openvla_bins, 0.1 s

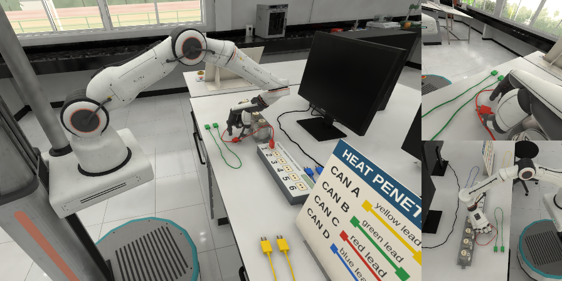R 119 -28 1040, -19 90 38, -64 -41 65, 24, tips 22 35 177, 21 98 178, 9 61 106, -14 57 94, -30 55 84. Camera 590, -4 -83 -56

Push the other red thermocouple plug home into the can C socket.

129 130 126 121 115 128 39 128 130 128 128 126 128 128 128 128 128 128 128 128 128 128
